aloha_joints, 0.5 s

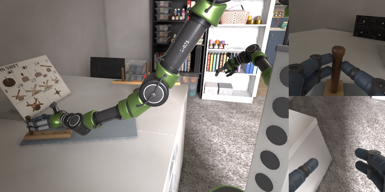R joints 31 -16 126 51 -82 63, 482 -329 146, 68 -18 -71, -26 -97 0, 59, tips 0 -39 145, 12 37 146, -12 37 146. L joints 53 23 45 123 -32 -37, 528 781 82, 40 92 -7, 92 -40 0, 11, tips 0 14 145, 12 -14 146, -12 -14 146. Torso joints 588. Base. Camera -390 728 511, 81 -45 -37, -49 -87 -1
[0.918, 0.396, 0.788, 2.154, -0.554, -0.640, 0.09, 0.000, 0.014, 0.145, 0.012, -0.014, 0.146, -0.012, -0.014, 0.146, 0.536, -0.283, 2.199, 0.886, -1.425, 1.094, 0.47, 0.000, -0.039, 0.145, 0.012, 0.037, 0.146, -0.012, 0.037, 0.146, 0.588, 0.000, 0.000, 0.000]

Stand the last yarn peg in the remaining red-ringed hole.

[0.899, 0.257, 1.114, 1.820, -0.518, -0.268, 0.00, 0.000, 0.005, 0.141, 0.012, -0.006, 0.144, -0.012, -0.007, 0.144, 0.537, -0.283, 2.198, 0.889, -1.425, 1.092, 0.48, 0.000, -0.039, 0.145, 0.012, 0.038, 0.146, -0.012, 0.038, 0.146, 0.588, 0.000, 0.000, 0.000]
